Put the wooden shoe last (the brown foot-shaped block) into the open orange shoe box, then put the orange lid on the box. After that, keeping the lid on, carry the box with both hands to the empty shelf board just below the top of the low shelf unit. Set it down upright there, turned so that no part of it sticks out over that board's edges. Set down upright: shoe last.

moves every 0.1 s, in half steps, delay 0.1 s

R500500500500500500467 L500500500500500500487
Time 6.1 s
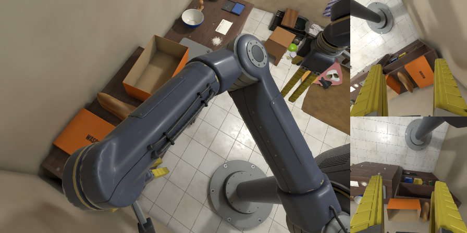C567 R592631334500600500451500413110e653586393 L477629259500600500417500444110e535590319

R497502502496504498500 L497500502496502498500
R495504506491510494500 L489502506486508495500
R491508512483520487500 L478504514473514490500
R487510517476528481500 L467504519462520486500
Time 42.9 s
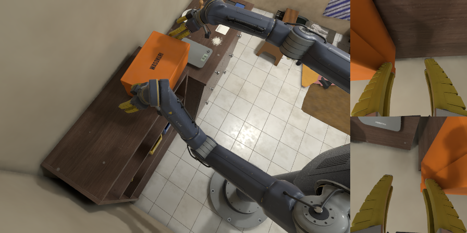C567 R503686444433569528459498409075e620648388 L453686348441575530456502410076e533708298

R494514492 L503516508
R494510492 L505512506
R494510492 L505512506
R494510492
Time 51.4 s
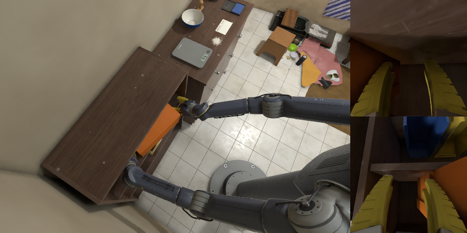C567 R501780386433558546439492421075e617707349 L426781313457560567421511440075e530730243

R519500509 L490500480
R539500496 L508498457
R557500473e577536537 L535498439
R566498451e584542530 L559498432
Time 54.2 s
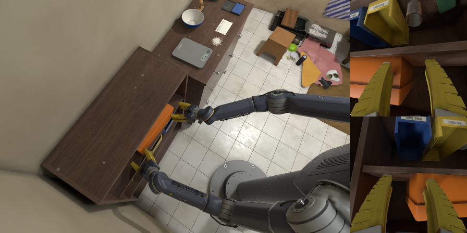C567 R503780375426558535452493412078e626711356 L452780302447560560431512428078e563744234

R474498529500490500500 L498500511500490500500
R481500521500494500500 L499500508500492500500
R485498514500496500500 L500502503500494500500
R495500506
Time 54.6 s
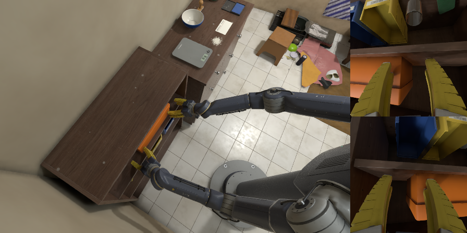C567 R498780381424557530458492409078e619705355 L452780304444560557436512424078e565745240

hold
L498500501
hold
hold
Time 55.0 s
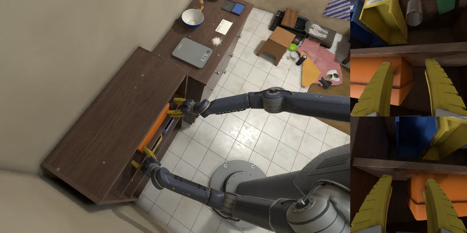C567 R497780381424557530459492409078e618704355 L452780305443560557437512424078e566745241

hold
R512500493 L513498490
R528498484 L529496481
R550492473 L547492470e552510479
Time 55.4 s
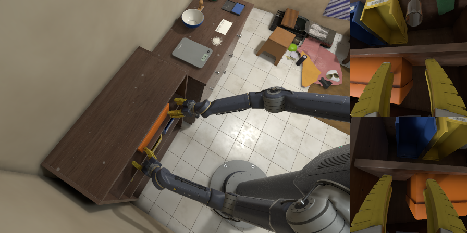C567 R499780380424558530459493409078e619705356 L453780303443560557437512424078e567745240

R563486464e582526551 L560488460
R576478461 L572482452
R577476460 L570476450
R569478466 L562478456
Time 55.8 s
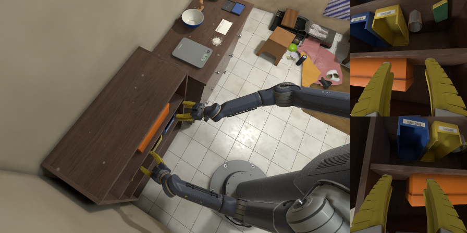C567 R514776373424558530458493409078e636710365 L467777295443560556437512423078e580747234

R554482472 L551482465
R539488481 L535488474e537498480
R525492487 L523492483
R512496493 L510498493
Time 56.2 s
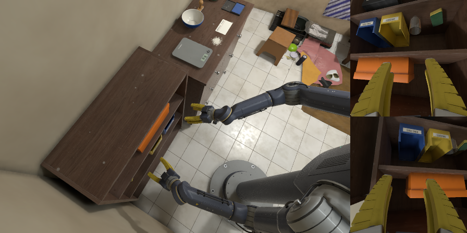C567 R524772367424557530459493409078e649715370 L477773288443560556437512423078e591747227

L503498498
hold
hold
hold
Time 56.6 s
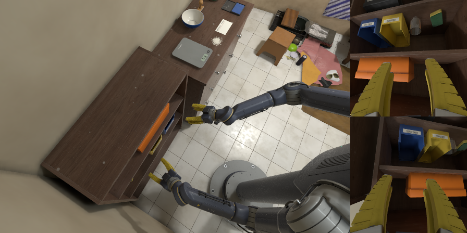C567 R525772367424557530459492409078e651715370 L478773287443560557437512424078e592747226

hold
hold
hold
hold
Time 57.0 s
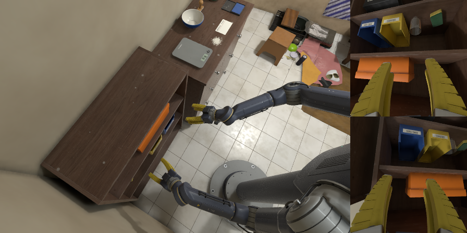C567 R525772367424557530459492409078e651715370 L478773287443560557437512424078e592747226

hold
hold
hold
hold
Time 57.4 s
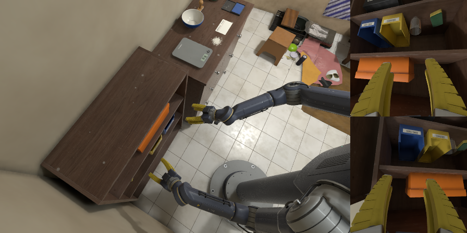C567 R525772367424557530459492409078e651715370 L478773287443560557437512424078e592747226

done
